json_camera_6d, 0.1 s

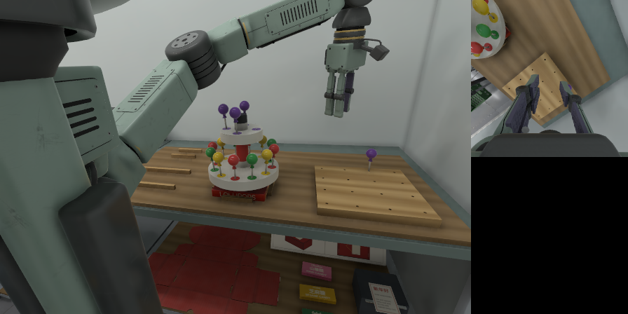R 266 -128 591, 8 88 46, 80 -34 50, 38. Base. Camera 335, -6 -92 -38
{"arm": {"position": [0.266, -0.128, 0.591], "rotation": [-0.598, -0.328, 0.731, 0.797, -0.338, 0.501], "gripper": 0.038}, "base": [0.000, 0.000, 0.000]}

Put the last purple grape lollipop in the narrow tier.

{"arm": {"position": [0.321, -0.113, 0.593], "rotation": [-0.673, -0.306, 0.674, 0.736, -0.367, 0.568], "gripper": 0.038}, "base": [0.000, 0.000, 0.000]}
